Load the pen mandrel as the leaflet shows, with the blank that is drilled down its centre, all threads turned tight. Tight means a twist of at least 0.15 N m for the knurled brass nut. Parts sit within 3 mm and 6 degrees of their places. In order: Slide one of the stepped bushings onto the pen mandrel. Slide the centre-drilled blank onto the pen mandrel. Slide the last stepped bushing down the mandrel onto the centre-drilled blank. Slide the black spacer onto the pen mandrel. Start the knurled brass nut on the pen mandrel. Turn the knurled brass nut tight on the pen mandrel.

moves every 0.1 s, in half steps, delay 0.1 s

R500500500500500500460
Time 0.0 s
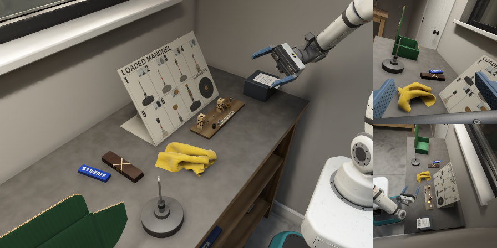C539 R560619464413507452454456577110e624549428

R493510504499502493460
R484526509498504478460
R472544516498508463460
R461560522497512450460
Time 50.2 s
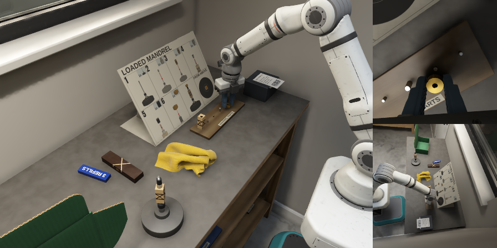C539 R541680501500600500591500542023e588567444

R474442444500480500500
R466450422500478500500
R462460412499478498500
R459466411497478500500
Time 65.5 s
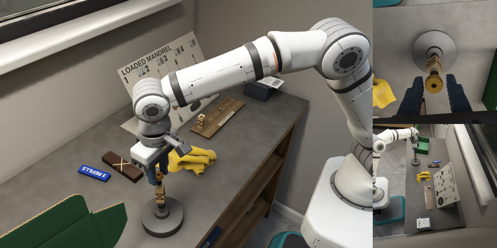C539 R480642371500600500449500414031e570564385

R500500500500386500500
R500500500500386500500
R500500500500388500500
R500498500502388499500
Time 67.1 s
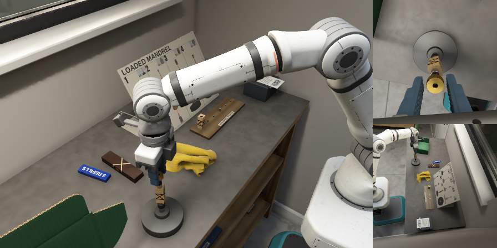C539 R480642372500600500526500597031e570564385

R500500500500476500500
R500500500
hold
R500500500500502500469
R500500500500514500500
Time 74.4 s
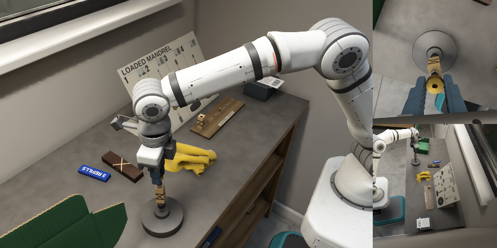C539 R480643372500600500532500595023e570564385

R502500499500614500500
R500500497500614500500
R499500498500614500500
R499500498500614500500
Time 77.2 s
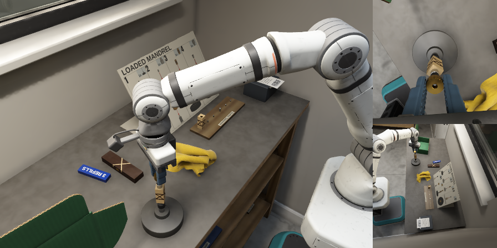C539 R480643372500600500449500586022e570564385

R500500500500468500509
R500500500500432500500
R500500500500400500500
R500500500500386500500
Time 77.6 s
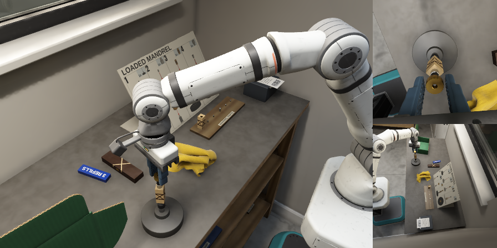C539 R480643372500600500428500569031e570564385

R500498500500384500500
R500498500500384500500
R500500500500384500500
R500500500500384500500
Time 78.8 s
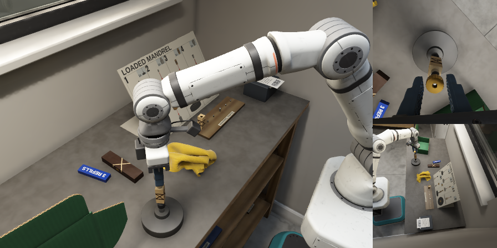C539 R480643372500600500529500404031e570564385

R500500500500384500500
R500500500500384500500
R500500500500392500500
R500500500500432500500
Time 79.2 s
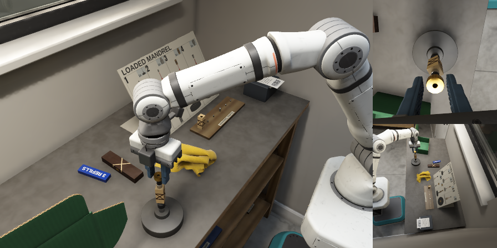C539 R480643372500600500592500462031e570564385

R502498499500476500500
hold
hold
R500500500500514500469
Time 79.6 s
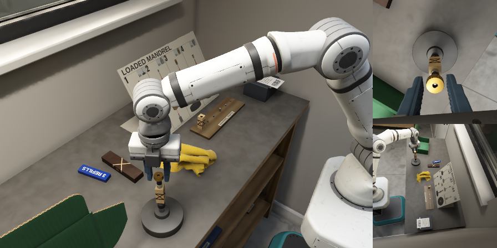C539 R480643372500600500600500491031e570564385

R500500500500532500500
R500500500500564500500
R500500500501596502500
R500500500501610502500
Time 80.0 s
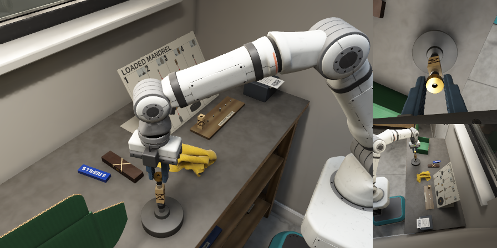C539 R480643372500600500594500465023e570564385

R500500500500612500500
R500500500500612500500
R500500500500612500500
R500500500500610500500
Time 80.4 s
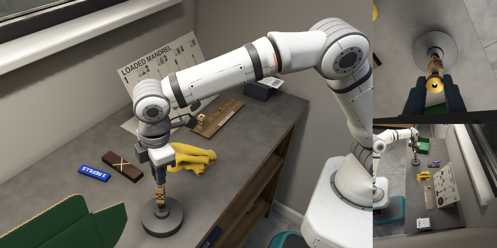C539 R480643372500600500537500407023e570564385

R500500500500610500500
R500500500501612502500
R500500500501612502500
R500500500500612500500
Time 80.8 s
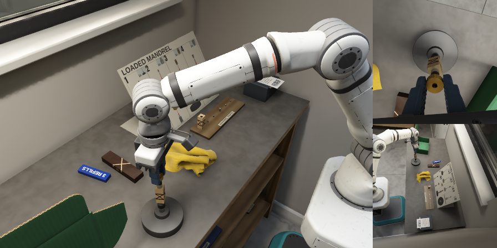C539 R480643372500600500456500410023e570564385

R502500499500612500500
R499500498500612500500
R499500498500612500500
R499500498501612502500
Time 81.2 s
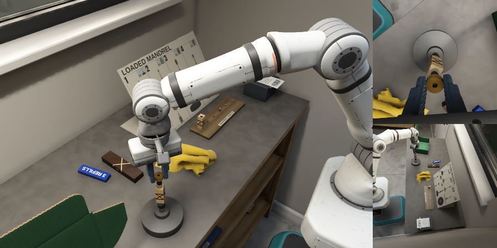C539 R480643372501600500404501473023e570564385

R499500498501604502500
R499500498498566501500
hold
hold
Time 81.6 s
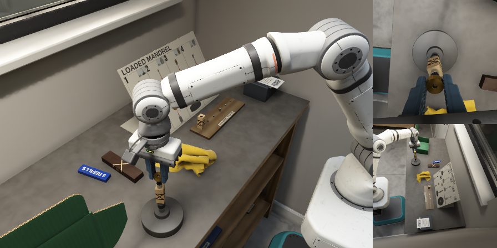C539 R480643372500600500409500541022e570564385

hold
R500500500500524500500
R500500500500546500500
R500500500500552500500
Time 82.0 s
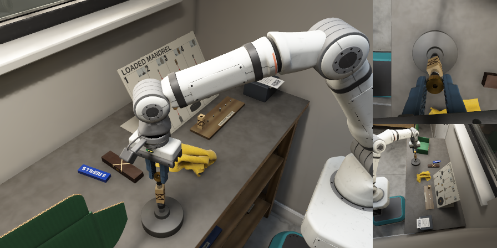C539 R480643372500600499412500548022e570564385

R500500500500548500500
R500500500500532500500
hold
hold
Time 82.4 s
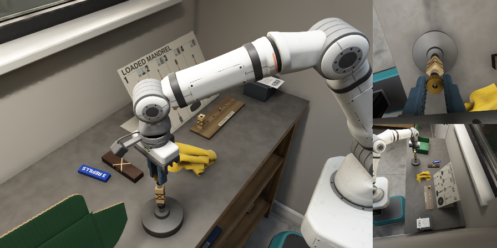C539 R480643372500600499431501573023e570564385

R500500500500502500523
hold
hold
hold
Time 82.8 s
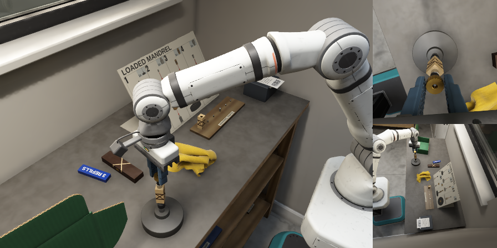C539 R480643372500600499432501574029e570564385

hold
hold
R500496500
R500482500
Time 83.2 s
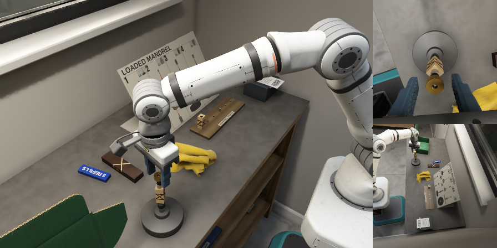C539 R480643372500600499433501574045e570564385

R503462500
R509440498
R515426493
R522424489
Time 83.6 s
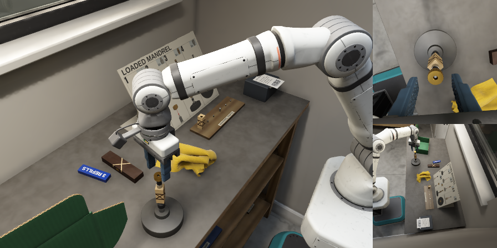C539 R481635371500600499433501574045e572562386

R528430487
R525444489
R516462491
R507482496
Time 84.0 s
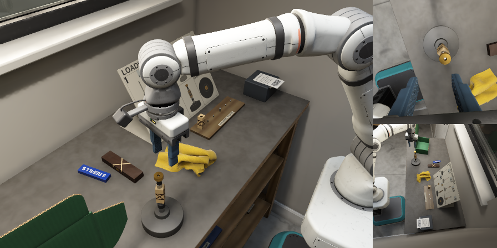C539 R486620369500600499433500574045e577559385

R502494499502500499500
R500500500
hold
hold
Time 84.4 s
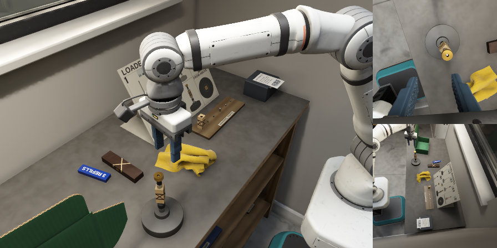C539 R487618368500600500433500574045e578558385

hold
hold
hold
hold
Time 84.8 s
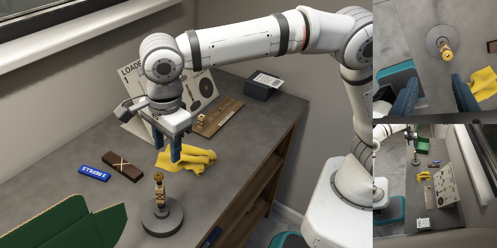C539 R487618368500600500433500574045e578558385

hold
hold
hold
hold
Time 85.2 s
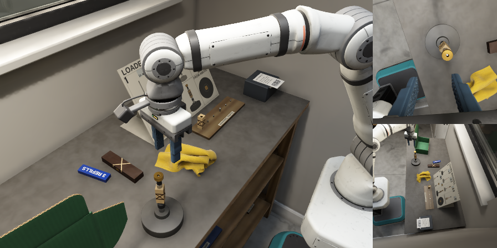C539 R487618368500600500433500574045e578558385

done
